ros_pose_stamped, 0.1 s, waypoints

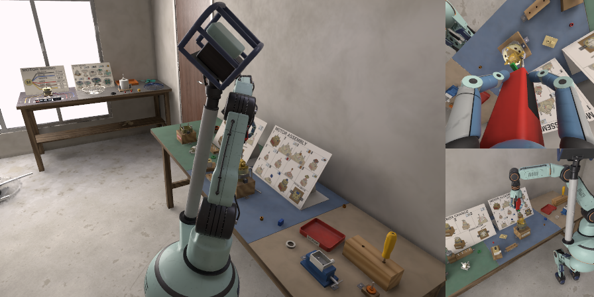R 154 535 308, 1 -2 -100, 70 71 -1, 39, tips 0 -28 146, 21 12 144, -26 17 146. Base. Camera -126 -756 865, 13 89 -43, 99 -14 1
pose: {position: {x: 0.1543, y: 0.5345, z: 0.3084}, orientation: {x: 0.380, y: 0.925, z: -0.008, w: 0.011}}
gripper: {position: 0.0394}
thumb: {thumb_x: 0.0000, thumb_y: -0.0281, thumb_z: 0.1456}
index: {index_x: 0.0208, index_y: 0.0123, index_z: 0.1441}
middle: {middle_x: -0.0260, middle_y: 0.0166, middle_z: 0.1458}
base: {forward: 0.0000, left: 0.0000, turn_left: 0.000}

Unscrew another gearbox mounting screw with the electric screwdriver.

pose: {position: {x: 0.1416, y: 0.5161, z: 0.3284}, orientation: {x: 0.371, y: 0.929, z: -0.001, w: 0.010}}
gripper: {position: 0.0242}
thumb: {thumb_x: -0.0005, thumb_y: -0.0058, thumb_z: 0.1359}
index: {index_x: -0.0026, index_y: 0.0000, index_z: 0.1312}
middle: {middle_x: 0.0017, middle_y: -0.0016, middle_z: 0.1309}
base: {forward: 0.0001, left: -0.0004, turn_left: 0.000}
